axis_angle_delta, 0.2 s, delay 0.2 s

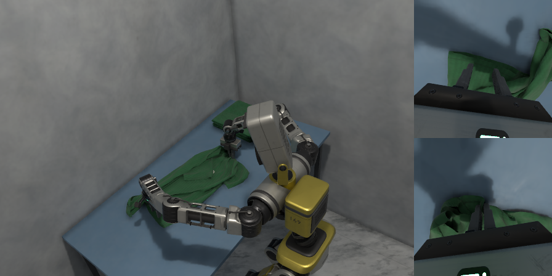R 536 -293 15, 0 1 -100, -100 -5 0, 6. L 589 258 43, 1 0 -100, 98 -20 0, 43. Base. Camera -495 917 1404, 56 -56 -61, -77 -63 -13

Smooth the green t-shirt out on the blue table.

right position: -0.1 0.0 -0.5; rotation: -0.30 0.95 -0.02 0.4; gripper: 0.8
left position: -4.0 0.7 0.4; rotation: -0.04 -0.66 -0.75 3.0
base: 0.0 0.0 0.0
